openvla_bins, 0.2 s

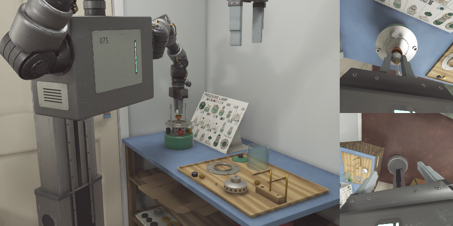R 158 -153 769, 2 97 23, -53 21 -82, 110. L 45 -12 1971, 1 97 23, 57 18 -80, 27. Base. Camera 639, -2 -97 -23

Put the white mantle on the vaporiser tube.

128 128 128 128 128 128 255 128 128 128 128 128 128 83 128 128 128
